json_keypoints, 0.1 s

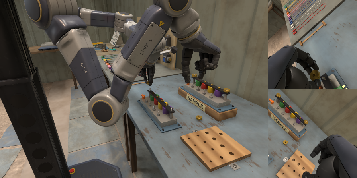R 442 -355 251, 0 0 -100, 99 17 0, 23, tips 15 21 124, 15 73 125, 7 44 74, -10 40 66, -21 39 59. L 437 -24 117, 0 1 -100, -7 -100 -1, 16, tips 15 -29 124, 24 -61 125, 5 -60 124, -10 -42 56, -22 -42 51. Base. Camera 130 -728 425, 28 87 -41, 94 -33 -5
{"right": {"points": [441.8, -355.4, 371.1, 420.6, -358.7, 251.1, 462.5, -351.5, 251.1], "thumb": [15.4, 21.0, 124.1], "index": [15.2, 73.4, 125.3], "middle": [6.6, 43.6, 73.7], "ring": [-10.1, 39.9, 65.9], "little": [-21.3, 38.7, 59.3]}, "left": {"points": [437.2, -24.6, 237.2, 435.8, -42.1, 117.1, 438.3, -5.9, 117.2], "thumb": [14.9, -29.4, 124.3], "index": [24.3, -61.1, 125.4], "middle": [5.5, -60.1, 124.5], "ring": [-10.4, -42.2, 55.9], "little": [-22.0, -41.9, 50.7]}, "base": [0.0, 0.0, 0.000]}

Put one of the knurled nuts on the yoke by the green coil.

{"right": {"points": [441.8, -354.9, 371.2, 420.7, -358.2, 251.2, 462.5, -351.0, 251.2], "thumb": [15.2, 21.1, 124.1], "middle": [6.6, 43.5, 73.0], "ring": [-10.1, 39.8, 65.8], "little": [-21.1, 38.8, 59.4]}, "left": {"points": [441.5, -27.7, 236.7, 440.7, -38.4, 116.7, 440.9, -17.0, 116.7], "thumb": [16.5, -43.3, 119.9], "index": [22.7, -52.5, 122.5], "middle": [5.5, -55.1, 122.5], "ring": [-10.0, -41.8, 56.3], "little": [-21.3, -41.1, 51.2]}, "base": [0.0, -0.1, 0.000]}
